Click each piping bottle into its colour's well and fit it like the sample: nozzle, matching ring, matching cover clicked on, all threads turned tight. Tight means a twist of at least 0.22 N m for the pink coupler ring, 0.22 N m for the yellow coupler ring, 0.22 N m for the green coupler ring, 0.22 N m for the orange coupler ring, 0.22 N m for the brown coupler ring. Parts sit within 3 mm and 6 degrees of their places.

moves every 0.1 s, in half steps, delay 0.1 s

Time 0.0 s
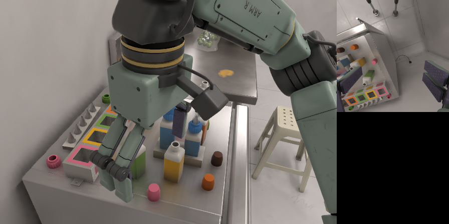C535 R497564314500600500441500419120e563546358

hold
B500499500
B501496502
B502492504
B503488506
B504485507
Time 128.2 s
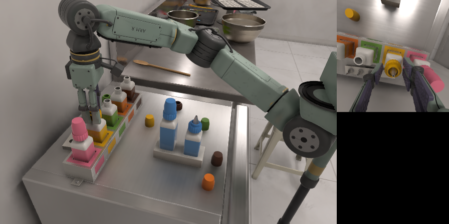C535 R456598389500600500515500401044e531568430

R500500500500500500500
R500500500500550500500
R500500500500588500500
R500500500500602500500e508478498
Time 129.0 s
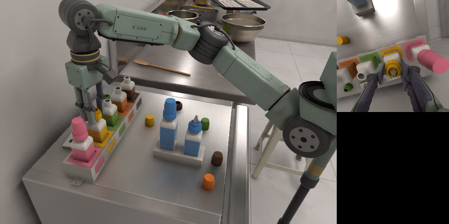C535 R456599389500600500432500427034e533563430

R499498502500606500500
R499498502500608500500
R499498502500606500500
R499498502500606500500
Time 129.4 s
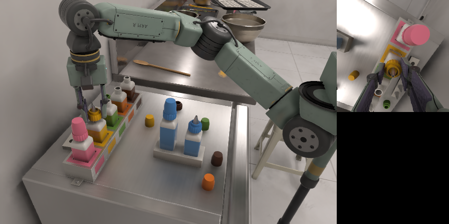C535 R456599389500600500400500498034e534559429

R499498502500606500500e505488496
R499498502500606500500e501496498
R501496503500606500500
R501496503500606500500e499502502
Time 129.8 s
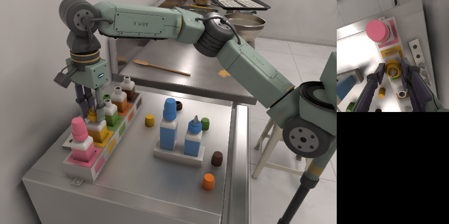C535 R456599389500600500428500570034e535557428

R501496503500604500500
R502496501500606500500e499496497
R502496501500608500500e497506501
R502496501500606500500
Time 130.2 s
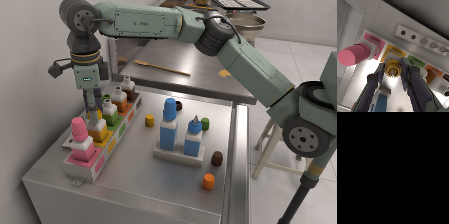C535 R456599389500600500499500600034e535558428

R502496501500606500500e498500499
R502496501500606500500e497504501
R502496501500606500500
R502496501500604500500e500500500
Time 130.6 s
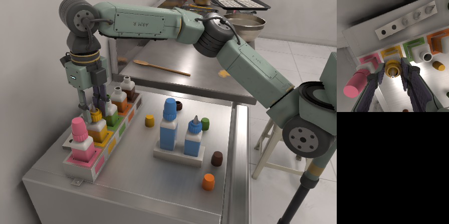C535 R456599389500600500571500570034e535557428

R502496501500604500500
R502494501500604500500e504492498
R502494501500606500500e499504502
R502494501500608500500
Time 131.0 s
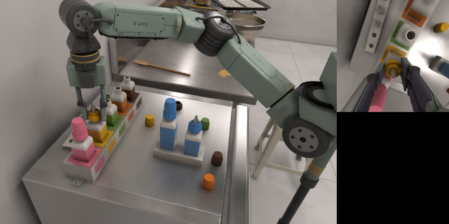C535 R456599389500600500600500499034e535558428

R501494498500598500500
R501494498500562500500
hold
hold
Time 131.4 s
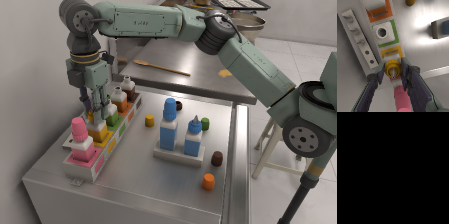C535 R456599389500600500584500445034e536556428

hold
R500496500500494500510
R500498500500482500500
R500500500500448500500e493520507
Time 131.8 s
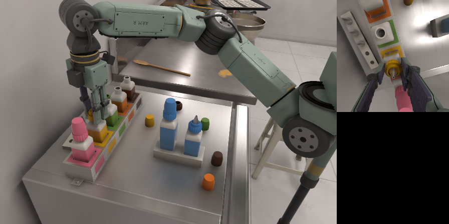C535 R456599389500600500586500448036e536556428

R500504500500414500500
R500504500500398500500
R502500501500396500500
R502500501500394500500
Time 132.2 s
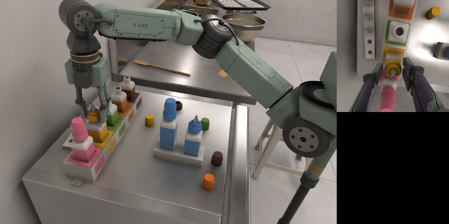C535 R456599389500600500600500509044e534561429

R500500500500394500500
R498502499500394500500
R500500500500396500500
R500500500500396500500
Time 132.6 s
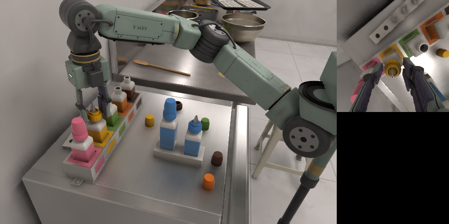C535 R456599389500600500563500578044e532565430

R500500500500396500500
R500500500500394500500
R500500500500394500500
R500500500500394500500
